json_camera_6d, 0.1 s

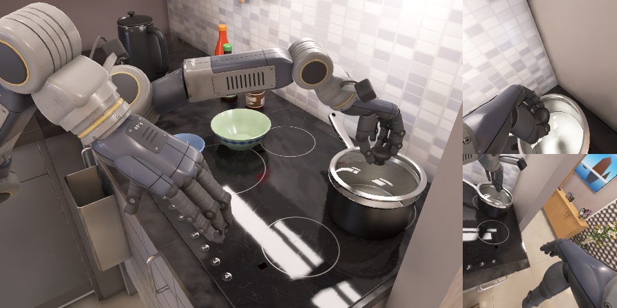R -68 72 465, 2 81 58, 98 10 -17, 96, tips 15 -12 123, 21 106 124, 4 106 125, -13 107 122, -28 104 102. L 285 -3 717, 24 88 42, -91 36 -23, 32, tips 16 -22 124, 22 -69 126, 4 -69 126, -12 -62 121, -28 -64 109. Camera 576, -2 -81 -58
{"right": {"position": [-0.068, 0.072, 0.465], "rotation": [0.200, -0.571, 0.796, 0.980, 0.101, -0.174], "gripper": 0.096, "thumb": [0.015, -0.012, 0.123], "index": [0.021, 0.106, 0.124], "middle": [0.004, 0.106, 0.125], "ring": [-0.013, 0.107, 0.122], "little": [-0.028, 0.104, 0.102]}, "left": {"position": [0.285, -0.003, 0.717], "rotation": [0.347, 0.326, -0.880, -0.907, 0.355, -0.226], "gripper": 0.032, "thumb": [0.016, -0.022, 0.124], "index": [0.022, -0.069, 0.126], "middle": [0.004, -0.069, 0.126], "ring": [-0.012, -0.062, 0.121], "little": [-0.028, -0.064, 0.109]}}

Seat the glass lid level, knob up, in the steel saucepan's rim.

{"right": {"position": [-0.068, 0.072, 0.464], "rotation": [0.200, -0.572, 0.795, 0.980, 0.100, -0.175], "gripper": 0.096, "thumb": [0.015, -0.012, 0.123], "index": [0.021, 0.106, 0.124], "middle": [0.004, 0.106, 0.125], "ring": [-0.013, 0.107, 0.122], "little": [-0.028, 0.104, 0.102]}, "left": {"position": [0.285, -0.004, 0.716], "rotation": [0.346, 0.325, -0.880, -0.907, 0.356, -0.225], "gripper": 0.016, "thumb": [0.018, -0.050, 0.116], "index": [0.021, -0.052, 0.121], "middle": [0.004, -0.058, 0.122], "ring": [-0.012, -0.062, 0.121], "little": [-0.028, -0.064, 0.109]}}
